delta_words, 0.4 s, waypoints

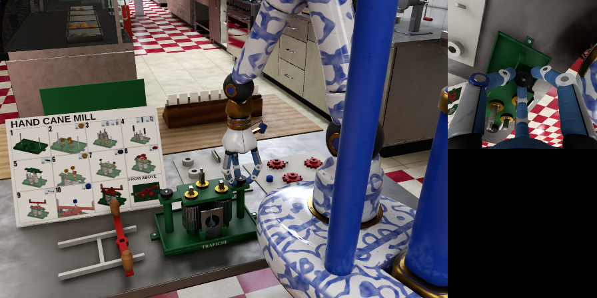R 36 550 939, 2 100 0, 25 0 -97, 28, tips 0 -20 146, 20 13 147, -19 11 147. Base. Camera 689, -1 44 90, 100 1 0

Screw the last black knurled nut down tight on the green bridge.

R right 2 down 1 away 2 cw 48 close 19t500522488i470483480m528484480 B499500500
